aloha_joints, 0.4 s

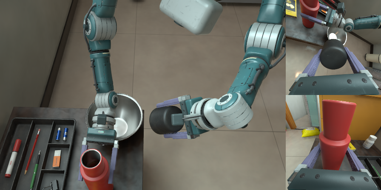R joints 7 20 -32 49 62 28 154, 429 -263 143, 95 -7 -31, -7 -100 0, 73. L joints 44 -9 -32 52 55 -96 149, 309 -76 267, -36 -51 -78, -80 -26 54, 72. Torso joints 407. Camera 680 -139 876, -60 0 -80, -2 100 2
[0.768, -0.157, -0.565, 0.904, 0.962, -1.673, 2.598, 0.90, 0.114, 0.345, -0.563, 0.850, 1.091, 0.495, 2.684, 0.91, 0.407]

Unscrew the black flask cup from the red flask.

[0.769, -0.157, -0.566, 0.904, 0.960, -1.671, 2.597, 0.75, 0.121, 0.344, -0.570, 0.836, 1.087, 0.498, 2.695, 0.75, 0.407]
